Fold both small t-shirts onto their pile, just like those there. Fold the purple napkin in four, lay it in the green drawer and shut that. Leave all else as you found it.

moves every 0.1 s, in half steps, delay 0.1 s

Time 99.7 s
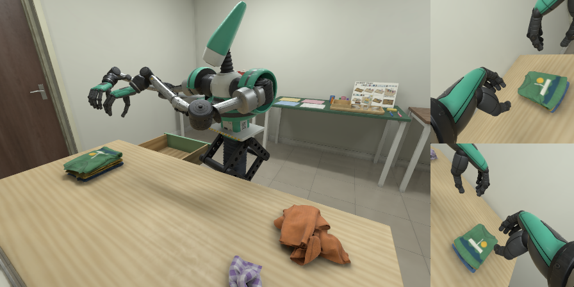C523 R358553500496595470488470405036t515522624i521572625m504572625r488573621l472575609e416544591 L388553469474596486585529544036t515479624i521428626m504428625r488427622l472426610e486548440

B491526513
B488534516
B486540519
B484544522
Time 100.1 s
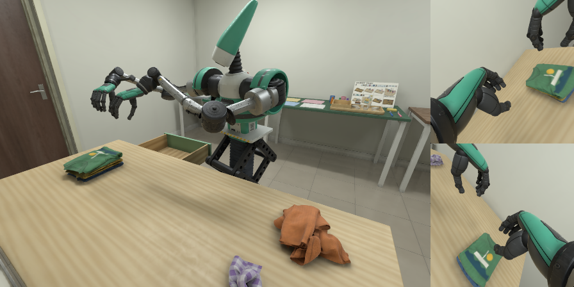C523 R370553486497595470492470405036t515522624i521572625m504572625r488573621l472575609e424544581 L402553456475596485583529548036t515479624i521428626m504428625r488427622l472426610e499548433

B482549524
B481553526
B480556527
B480557528
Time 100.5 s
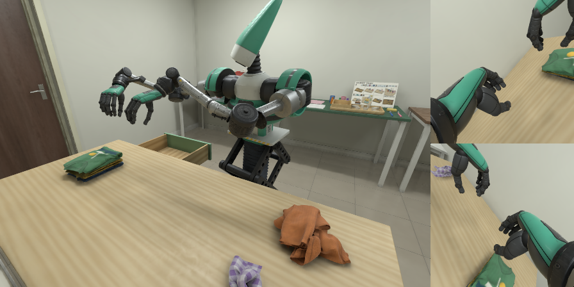C523 R394553463500595470499470405036t515522624i521572625m504572625r488573621l472575609e439544563 L428553436476596484579529554036t515479624i521428626m504428625r488427622l472426610e524548420

B480557528
B479557528
B480556527
R501498502 B481553525
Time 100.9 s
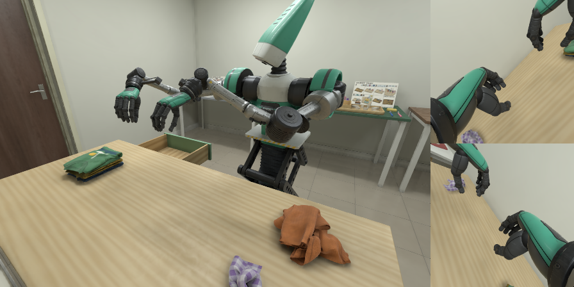C523 R422553439502595470507470405036t515522624i521572625m504572625r488573621l472575609e459544542 L458553415477596482574529561036t515479624i521428626m504428625r488427622l472426610e556548408

B483548524
B484544522
B486539519
B489533515
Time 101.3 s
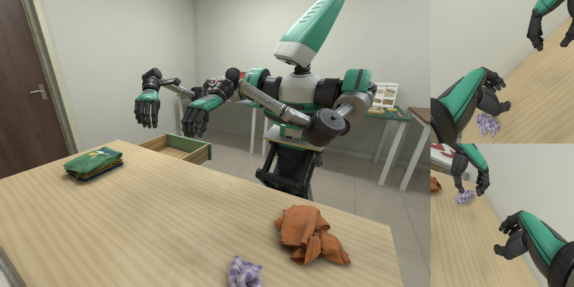C523 R447552421504595471514470406036t515522624i521572625m504572625r488573621l472575609e477544526 L485552399478596480570529566036t515479624i521428626m504428625r488427622l472426610e584548399

B492525512
B494518509
B496511506
hold
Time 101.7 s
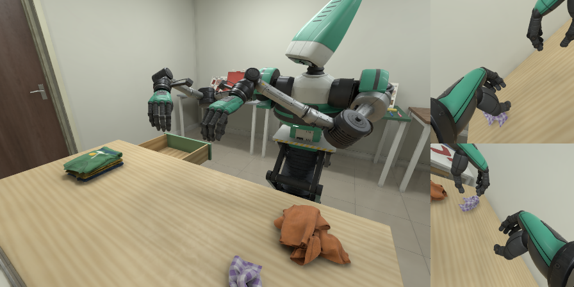C523 R460552413505595471517470406036t515522624i521572625m504572625r488573621l472575609e487544518 L499552393479596480567529568036t515479624i521428626m504428625r488427622l472426610e599548395

hold
hold
hold
hold
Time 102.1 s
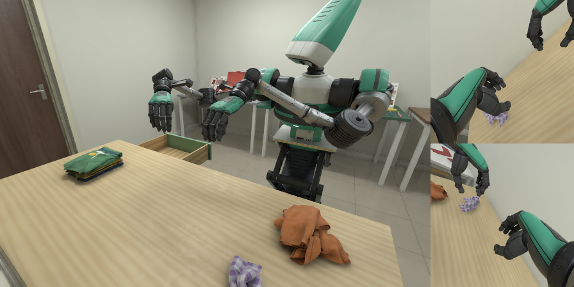C523 R460553413505595470517470406036t515522624i521572625m504572625r488573621l472575609e488544518 L498553393479596479567529568036t515479624i521428626m504428625r488427622l472426610e600548395

R515504494502502499500 L516504491502500499500e515496485
R525510488503504501500 L530510483e528490468
R534514483503504501500 L539512476503498498500e538490462
R539514480504506500500t500499500i500501500r500501500 L545516475503498496500l500499500e541494463
